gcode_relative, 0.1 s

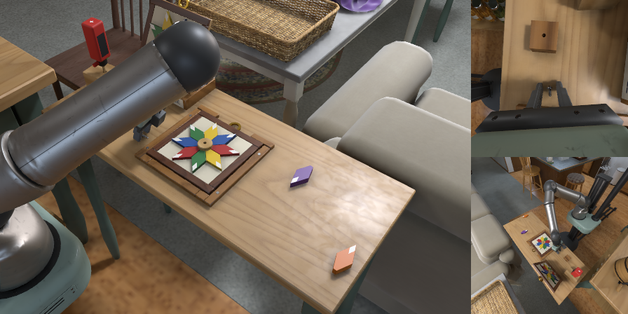R 471 159 16, -6 34 -94, 99 17 0, 27. Base. Camera -35 -566 809, 54 44 -72, 63 -78 0

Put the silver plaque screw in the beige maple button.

G91 G1 X0.0 Y0.0 Z0.0 A0.0 B0.0 C0.0 S29.1
